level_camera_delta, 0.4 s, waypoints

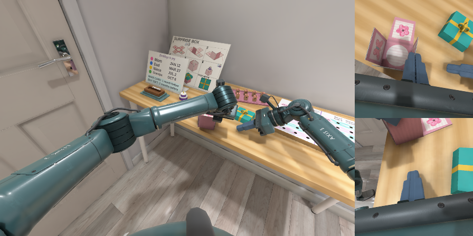R 268 429 450, -68 67 29, 40 0 92, 0. L 169 383 478, 18 77 61, 95 3 -32, 0. Base. Camera 453, 0 64 77, 100 0 0

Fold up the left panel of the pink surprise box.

R500500500500500500501 L491499492504530498499 B500500500
